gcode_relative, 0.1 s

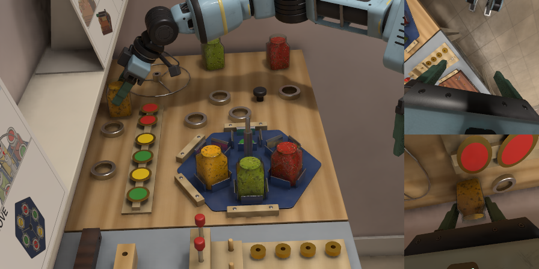R 455 -840 56, 46 -37 -81, 63 78 0, 59. L 431 -32 252, 0 0 -100, 0 100 0, 110. Base. Camera 1119 285 805, -52 -64 -57, -74 66 -6

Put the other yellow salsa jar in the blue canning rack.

T1 G91 G1 X0.0 Y0.0 Z0.0 A0.0 B0.0 C0.0 S46.4
